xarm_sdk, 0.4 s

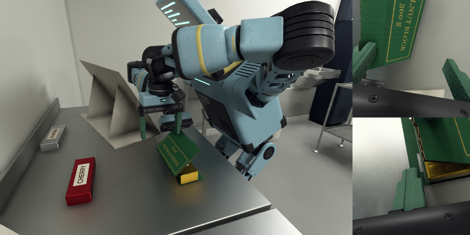R 351 234 17, -1 68 -73, 100 0 -1, 0. L 437 262 105, 0 -1 -100, 100 1 0, 95. Base. Camera 596 773 371, -35 -86 -38, -93 37 1
right.set_servo_cartesian([351.5, 234.4, 17.2, -179.1, -43.1, 89.7])
right.set_gripper_position(0)
left.set_servo_cartesian([436.5, 262.2, 105.3, 179.8, 0.4, 90.8])
left.set_gripper_position(735)
base.move(0.0, 0.0, 0.0)

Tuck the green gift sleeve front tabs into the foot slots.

right.set_servo_cartesian([352.0, 229.4, 24.9, -179.1, -42.4, 89.5])
left.set_servo_cartesian([415.4, 262.2, 89.2, 179.8, 0.4, 91.1])
left.set_gripper_position(736)
base.move(-0.1, 0.1, 0.0)
